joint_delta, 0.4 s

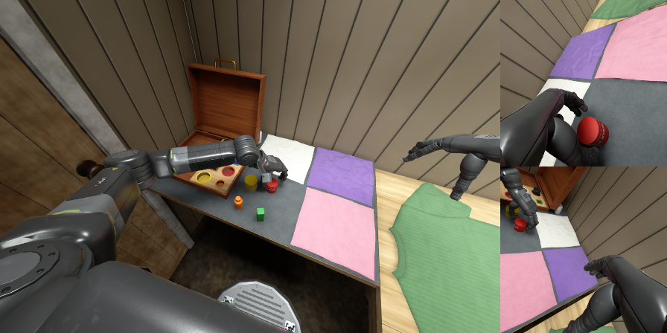R joints 68 69 -48 110 88 -75 2, 451 -299 1101, 0 0 -100, 82 57 0, 96, tips 15 -12 123, 21 106 124, 4 106 125, -13 107 122, -28 104 102. L joints 60 37 -76 97 57 -52 14, 489 69 871, 0 0 -100, -68 73 0, 62, tips 14 -8 124, 24 -85 125, 7 -85 125, -10 -40 66, -21 -39 60. Torso joints 340. Base. Head 18 48. Camera 73 23 1429, 62 21 -75, 31 -95 -1

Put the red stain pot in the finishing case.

Rt500500500i500500500r500500500 L492499498495493508499501t500500500i500500500m500500500r500500500l500500500 B500500500
